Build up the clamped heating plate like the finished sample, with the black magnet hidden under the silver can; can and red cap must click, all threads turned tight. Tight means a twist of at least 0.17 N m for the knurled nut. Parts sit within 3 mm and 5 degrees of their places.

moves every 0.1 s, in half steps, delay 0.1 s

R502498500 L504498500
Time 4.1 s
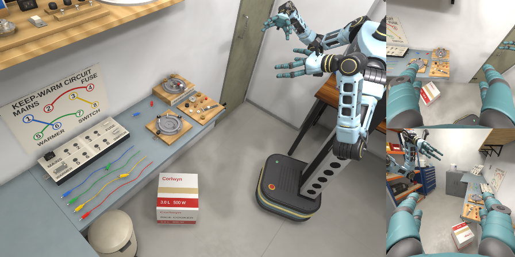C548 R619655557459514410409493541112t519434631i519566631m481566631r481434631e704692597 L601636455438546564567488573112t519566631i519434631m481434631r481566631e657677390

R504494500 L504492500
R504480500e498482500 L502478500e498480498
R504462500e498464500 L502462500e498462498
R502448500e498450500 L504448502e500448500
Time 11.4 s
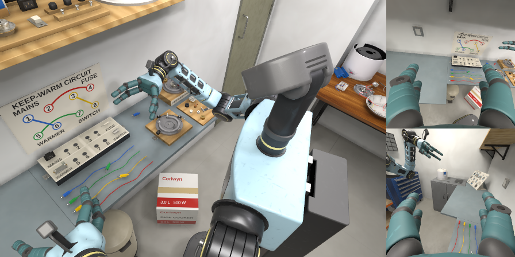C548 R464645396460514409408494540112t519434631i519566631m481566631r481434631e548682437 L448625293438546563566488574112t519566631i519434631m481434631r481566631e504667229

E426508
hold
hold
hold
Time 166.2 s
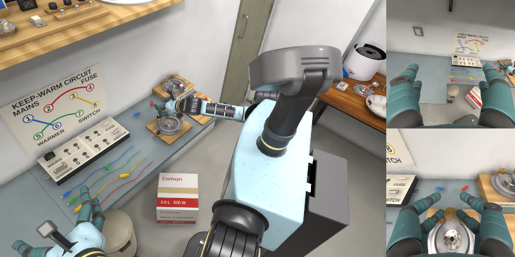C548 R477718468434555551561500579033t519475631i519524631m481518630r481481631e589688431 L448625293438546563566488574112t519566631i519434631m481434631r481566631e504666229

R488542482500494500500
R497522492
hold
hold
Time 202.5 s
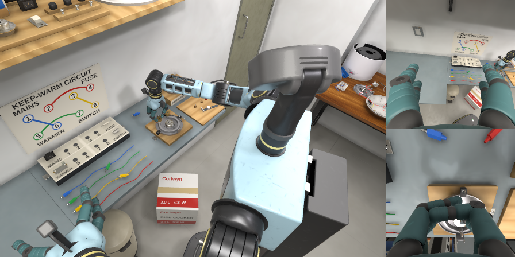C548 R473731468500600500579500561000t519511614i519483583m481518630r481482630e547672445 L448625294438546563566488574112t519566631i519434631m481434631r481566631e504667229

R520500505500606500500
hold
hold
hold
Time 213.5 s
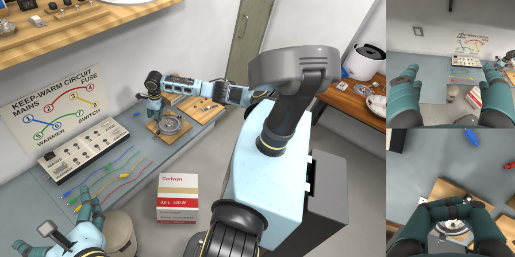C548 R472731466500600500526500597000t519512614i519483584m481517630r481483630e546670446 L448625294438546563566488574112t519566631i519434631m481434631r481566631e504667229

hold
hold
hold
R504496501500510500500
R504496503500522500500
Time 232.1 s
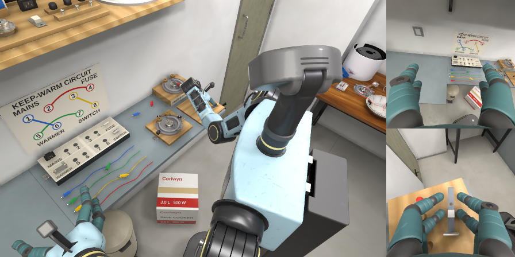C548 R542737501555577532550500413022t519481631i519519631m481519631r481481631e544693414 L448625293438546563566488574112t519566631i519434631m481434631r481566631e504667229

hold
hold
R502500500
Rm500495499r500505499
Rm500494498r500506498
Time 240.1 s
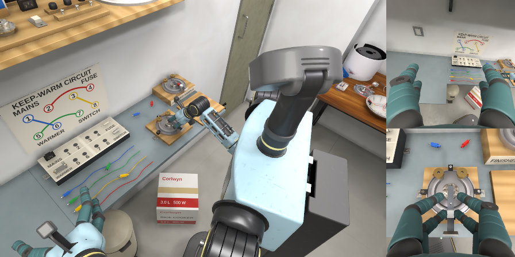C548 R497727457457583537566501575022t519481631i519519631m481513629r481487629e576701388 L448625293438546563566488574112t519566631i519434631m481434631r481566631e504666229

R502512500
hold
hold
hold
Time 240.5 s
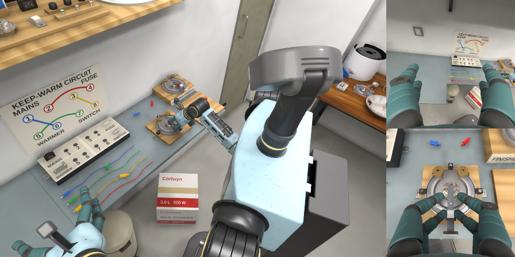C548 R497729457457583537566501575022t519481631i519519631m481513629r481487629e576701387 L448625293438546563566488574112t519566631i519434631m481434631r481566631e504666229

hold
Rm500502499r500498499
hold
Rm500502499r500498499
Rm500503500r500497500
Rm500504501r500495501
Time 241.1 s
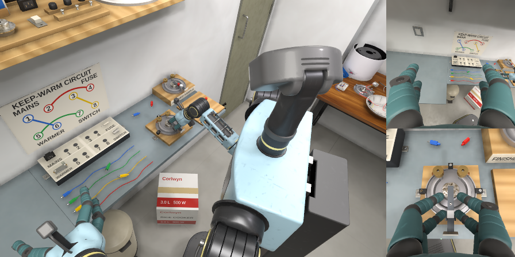C548 R497729457457583537566501575022t519481631i519519631m481515628r481484629e576701387 L448625293438546563566488574112t519566631i519434631m481434631r481566631e504666229

Rm500503501r500497501
Rm500501501
Rr500500501
Rm500499501
Rr500500501
Rm500500501
Rm500501501r500499501
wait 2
R502492500m500501500
R502480500r500501500
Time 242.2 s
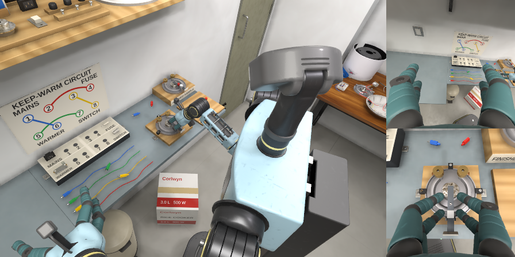C548 R497728457457583537566501575022t519481631i519519631m481518631r481480631e576701387 L448625293438546563566488574112t519566631i519434631m481434631r481566631e504666229

R504456501
R507432507500502500500
R522418529505516505500
R540416558511534510500e486502512
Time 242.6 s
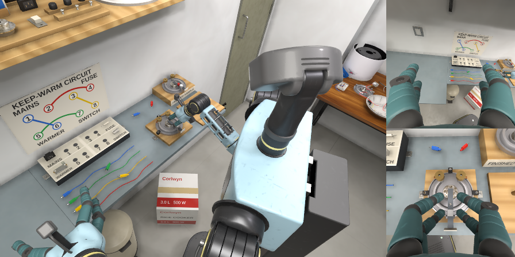C548 R497720458457582538567501574022t519481631i519519631m481519631r481481631e574701389 L448625293438546563566488574112t519566631i519434631m481434631r481566631e504666229

R562438590516548514500e495500507
R577464612520556515500e499500504
R587484626524560514500e498500502
R590494632527562512500e491500505
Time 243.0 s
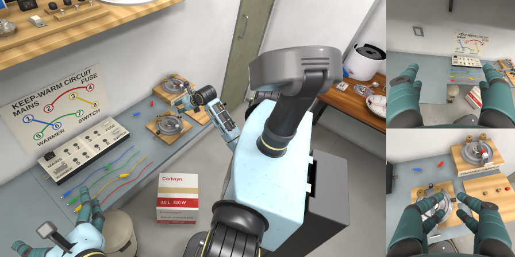C548 R508711474464575556585501552022t519481631i519519631m481519631r481481631e573701390 L448625293438546563566488574112t519566631i519434631m481434631r481566631e504666229

R592500635529564510500e482502512
R590504634529564508500e473502518
R590514634529564506500e464500527
R588524632526564502500e454498538
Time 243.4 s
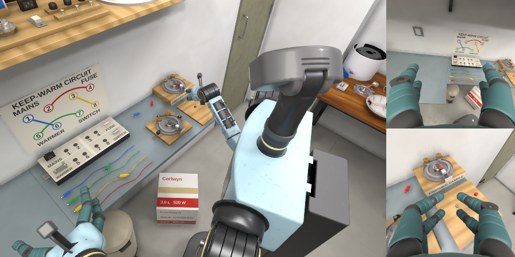C548 R522712496484563576598501520022t519481631i519519631m481519631r481481631e569701393 L448625293438546563566488574112t519566631i519434631m481434631r481566631e504666229

R583538627520562501500e446494553
R574550616512558500500e442490562
R557566591506550499500e447488557
R541576563502542498500e455488546
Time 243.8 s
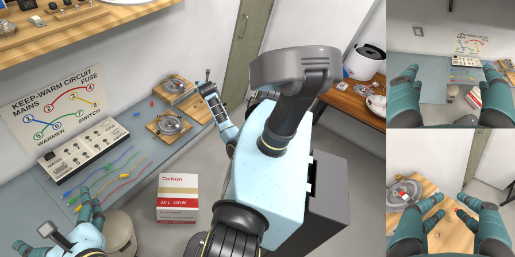C548 R535719515510557582599500488022t519481631i519519631m481519631r481481631e561700402 L448625293438546563566488574112t519566631i519434631m481434631r481566631e504667229

R525576536502528498500
R512566514
R505544505500506500500
R502524500
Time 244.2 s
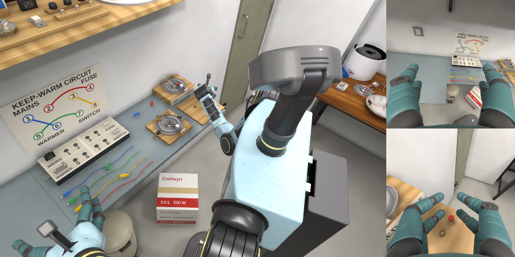C548 R538730520520556580597500476022t519481631i519519631m481519631r481481631e557699406 L448625294438546563566488574112t519566631i519434631m481434631r481566631e504667229

hold
hold
hold
hold
R502514498
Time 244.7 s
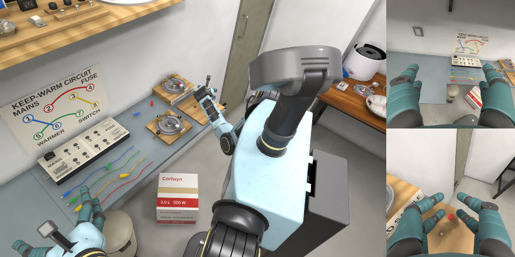C548 R538731520520557580597500476022t519481631i519519631m481519631r481481631e557699406 L448625293438546563566488574112t519566631i519434631m481434631r481566631e504666229

R502526498
R502534498
R502532498
R502522500
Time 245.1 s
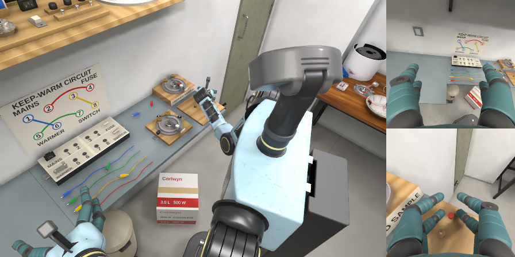C548 R538735520520557580597500476022t519481631i519519631m481519631r481481631e557699406 L448625293438546563566488574112t519566631i519434631m481434631r481566631e504666229

hold
hold
hold
hold
Rm500495499r500503501
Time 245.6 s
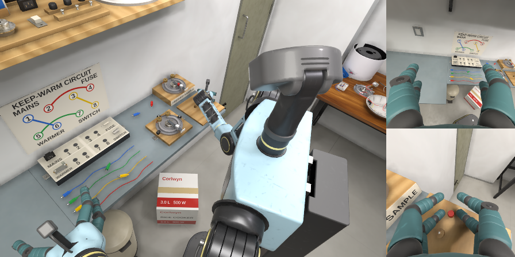C548 R538737520520557580597500476022t519481631i519519631m481519631r481481631e557699406 L448625293438546563566488574112t519566631i519434631m481434631r481566631e504667229

Rr500504500
Rm500495499r500506498
Rm500495499
Rm500495499
Rm500495499
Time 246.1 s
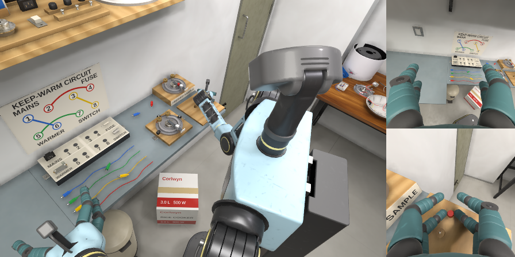C548 R538737520520557580597500476022t519481631i519519631m481514630r481486630e557699406 L448625293438546563566488574112t519566631i519434631m481434631r481566631e504667229

Rm500495498r500502499
Rm500496499r500503499
hold
hold
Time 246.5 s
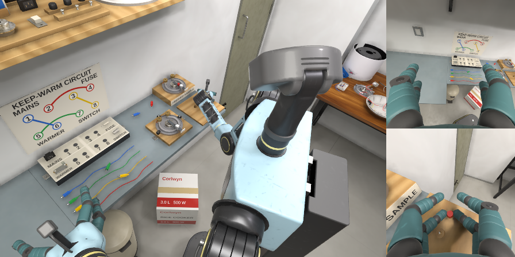C548 R538737520520557580597500476022t519481631i519519631m481512630r481485630e557699406 L448625293438546563566488574112t519566631i519434631m481434631r481566631e504666229

R502492498
R502480498
R502456500
R500430498500496500500
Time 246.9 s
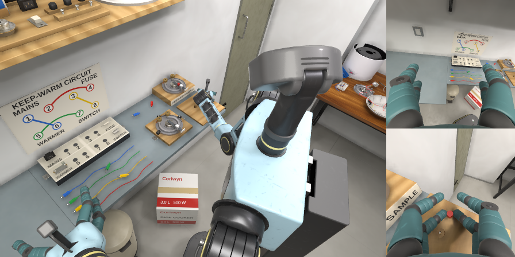C548 R538735520520557580597500476022t519481631i519519631m481512630r481485630e557699406 L448625294438546563566488574112t519566631i519434631m481434631r481566631e504666229

R492402487500482500500e518506486
R480386469500466500500e536510475
R459394437500454500500e549512457
R439412408502446500500e553510443
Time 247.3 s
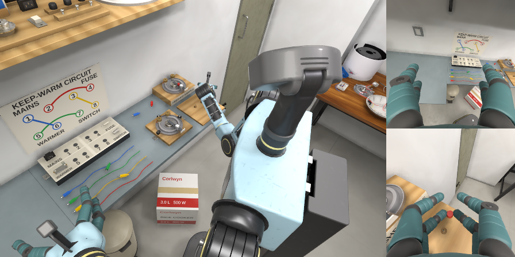C548 R536720517511557581599500486022t519481631i519519631m481512630r481485630e561700402 L448625294438546563566488574112t519566631i519434631m481434631r481566631e504666229

R422436386500442500500e556508431
R415456375500440498500e557504429
R410474370500440498500e558500434
R410490368500440500500e560496438
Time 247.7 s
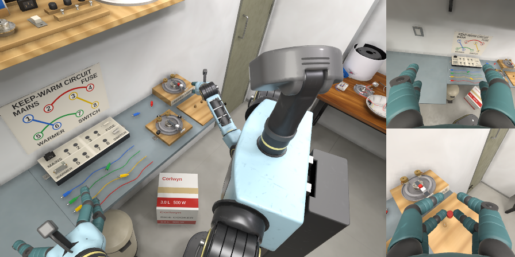C548 R523710500486556581598499517022t519481631i519519631m481512630r481485630e570701391 L448625293438546563566488574112t519566631i519434631m481434631r481566631e504666229

R410504368498440500500e561494444
R412516370498440500500e559490454
R413528374498442500500e560488464
R418538381498444500500e558488476
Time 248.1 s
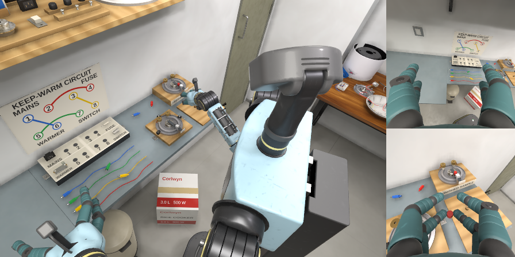C548 R508710479462557573588498548022t519481631i519519631m481512630r481485630e579700383 L448625293438546563566488574112t519566631i519434631m481434631r481566631e504666229

R430548397498450502500e552490487
R446556415498458502500e543492494
R464560442500472502500e531494496
R481558467
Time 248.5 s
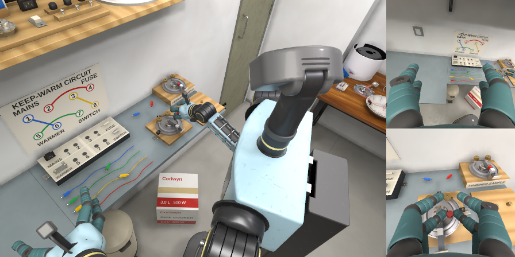C548 R496717462444557561573498569022t519481631i519519631m481512630r481485630e585698381 L448625293438546563566488574112t519566631i519434631m481434631r481566631e504666229

R492542485
hold
hold
hold
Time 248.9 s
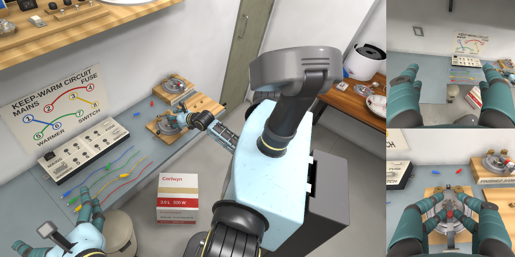C548 R494723459441556558570498572022t519481631i519519631m481512630r481485630e586698380 L448625293438546563566488574112t519566631i519434631m481434631r481566631e504666229

hold
hold
R504502501500500498500
R502506500503500494500
R502510500
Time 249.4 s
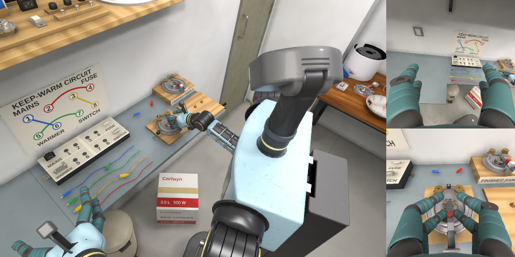C548 R494724459442557558570497572022t519481631i519519631m481512630r481485630e586698380 L448625293438546563566488574112t519566631i519434631m481434631r481566631e504666229

R502510500503500496500
R502508502
R504508503
R504508503
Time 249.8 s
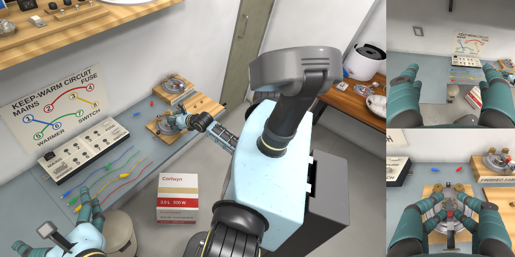C548 R494725459443557559569495572022t519481631i519519631m481512630r481485630e586698380 L448625293438546563566488574112t519566631i519434631m481434631r481566631e504666229

R504510501
R502510500
R502508500
R502506500
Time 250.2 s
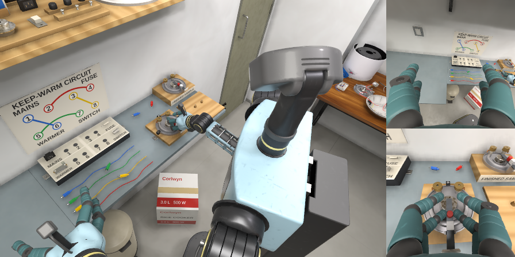C548 R494727459443557559569495572022t519481631i519519631m481512630r481485630e586698380 L448625293438546563566488574112t519566631i519434631m481434631r481566631e504666229

hold
hold
hold
Rm500503500r500497500
Rr500498499
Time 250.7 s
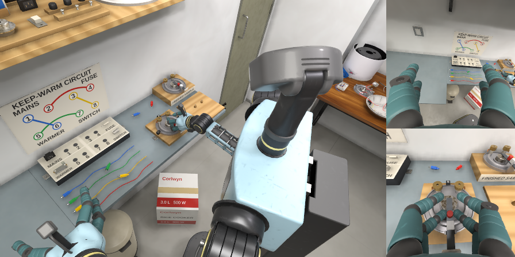C548 R494728459443557559569495572022t519481631i519519631m481512630r481485630e586698380 L448625293438546563566488574112t519566631i519434631m481434631r481566631e504666229

Rr500498499
Rm500503500r500497500
Rr500495501
Rm500502501r500496501
Rr500498501
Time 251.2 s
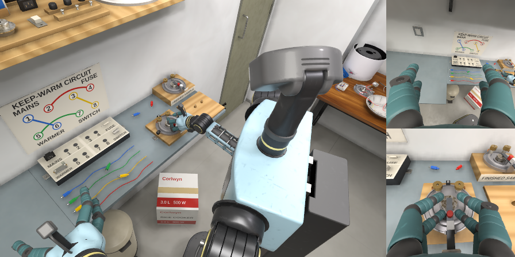C548 R494728459443557559569495572022t519481631i519519631m481516630r481481630e586698380 L448625293438546563566488574112t519566631i519434631m481434631r481566631e504666229

Rr500499501
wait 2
R502486500495500503500
R500474500493500507500
R500474500
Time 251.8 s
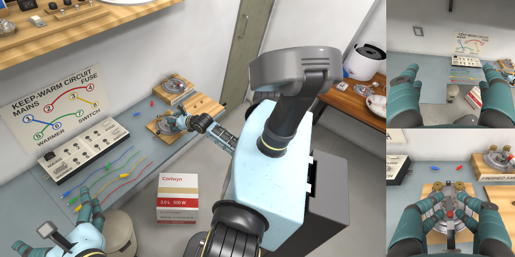C548 R494726459442557558570497572022t519481631i519519631m481517631r481479631e586698380 L448625293438546563566488574112t519566631i519434631m481434631r481566631e504666229

hold
hold
hold
hold
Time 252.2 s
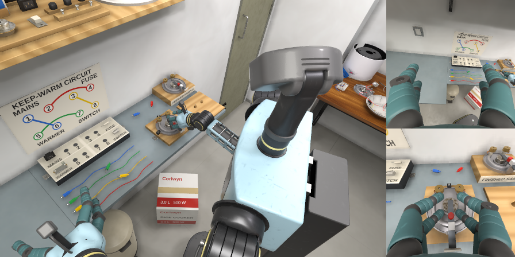C548 R494724459441557557570500572022t519481631i519519631m481517631r481479631e586698380 L448625293438546563566488574112t519566631i519434631m481434631r481566631e504666229

Rm500496501r500504501
Rm500494499r500505500
Rm500494499r500505500
Rm500493498r500506499
Rm500493498r500506499
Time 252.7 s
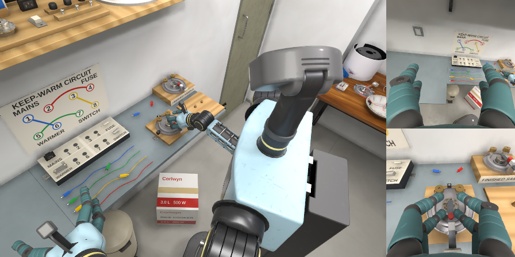C548 R494724459441557557570500572022t519481631i519519631m481511630r481484631e586698380 L448625293438546563566488574112t519566631i519434631m481434631r481566631e504666229

Rm500494499r500506499
Rm500495499r500506499
Rr500506499
Rr500506499
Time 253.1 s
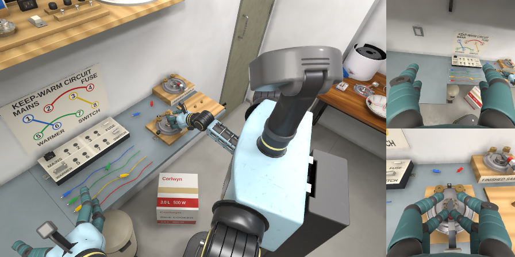C548 R494724459441557557570500572022t519481631i519519631m481505629r481490630e586698380 L448625293438546563566488574112t519566631i519434631m481434631r481566631e504666229

Rr500505499
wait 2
R504502501
R506504503
R504508503
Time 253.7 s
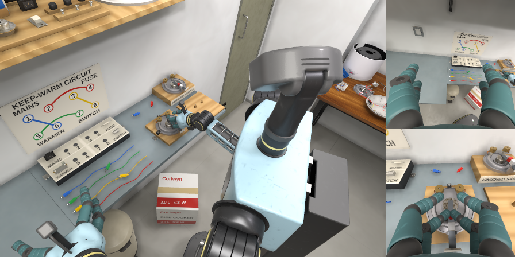C548 R494724459441557557570500572022t519481631i519519631m481506629r481492630e586698380 L448625293438546563566488574112t519566631i519434631m481434631r481566631e504666229

R504510503
R502514502
R502516500
R502520500r500505498
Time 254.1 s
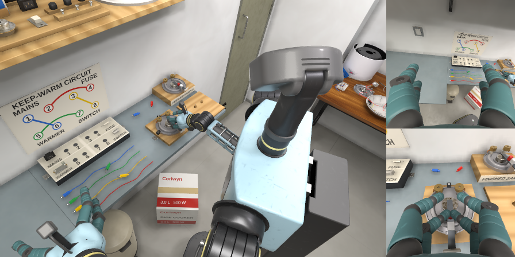C548 R494725459441557557570500572022t519481631i519519631m481506629r481493630e586698380 L448625293438546563566488574112t519566631i519434631m481434631r481566631e504666229

R502524502498500500500m500497499r500507497
R502526502m500498499r500506498
Rr500504499
hold
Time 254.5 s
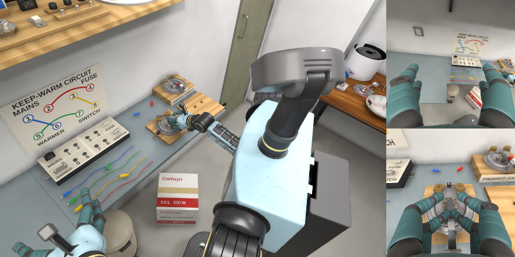C548 R494726459440556558569500572022t519481631i519519631m481507629r481494629e586698381 L448625293438546563566488574112t519566631i519434631m481434631r481566631e504666229

hold
R501498504m500498500r500503499
R504468503m500499500r500501500e503500507
R504430501t500499500i500501500m500501500r500499500e503500508
R508394497502500502500t500494500i500507500m500512500r500489500e501500508
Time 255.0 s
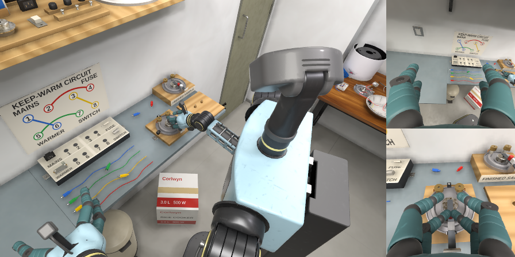C548 R494722460441558557570500572022t519481631i519519631m481507629r481493630e586698381 L448625294438546563566488574112t519566631i519434631m481434631r481566631e504666229

R518384484t500482500i500518500m500526501r500474501e504498499
R530392474t500471500i500529500m500537502r500463501e512494490
R537416467t500464500i500537500m500542501r500457501e521490481
R537442469t500469500i500533500m500539501r500460500
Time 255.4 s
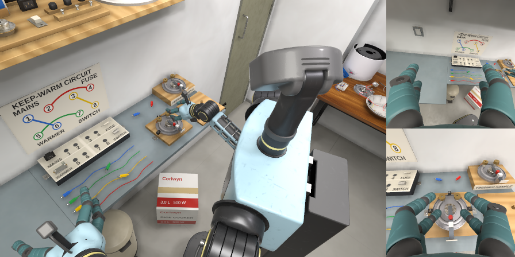C548 R497705456441557557569500572074t519454632i519543632m481539632r481461632e588698380 L448625293438546563566488574112t519566631i519434631m481434631r481566631e504666229

R527468480m500527499
hold
R508494497i500504499
hold
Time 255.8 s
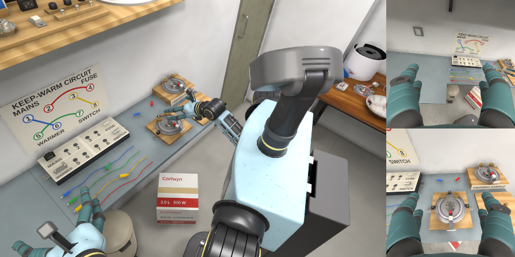C548 R501701453441556557570500572112t519434631i519565631m481565631r481434631e590696378 L448625293438546563566488574112t519566631i519434631m481434631r481566631e504666229

hold
hold
hold
hold
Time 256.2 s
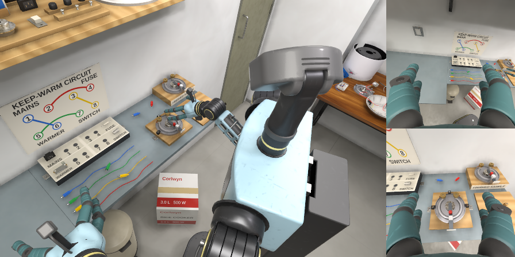C548 R501701453441556557570500572112t519434631i519566631m481565631r481434631e590696378 L448625293438546563566488574112t519566631i519434631m481434631r481566631e504666229

hold
hold
hold
hold
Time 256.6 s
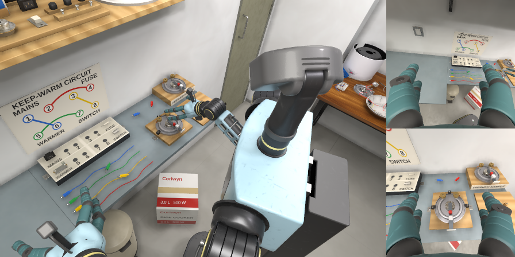C548 R501701453441556557570500572112t519434631i519566631m481565631r481434631e590696378 L448625293438546563566488574112t519566631i519434631m481434631r481566631e504666229

done
